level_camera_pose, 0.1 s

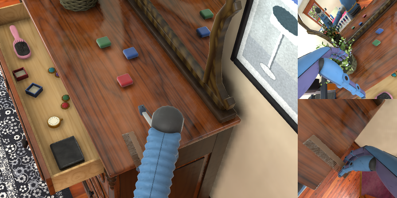R 34 1051 607, -55 80 -24, 73 60 32, 23, tips 15 22 144, 23 61 142, 6 60 142, -10 61 137. L -377 807 1257, 0 100 0, -89 0 -46, 116, tips 15 27 139, 23 -111 142, 6 -111 142, -11 -112 137. Camera 1058, 3 77 64, 100 -4 0
R509763402445580476573560532023t500500500i500500500m500500500r500500500 L406702564500600500411500454116t500500500i500500500m500500500r500500500

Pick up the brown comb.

R509763402445580476573560532015t500505500i500495500m500496500r500495500
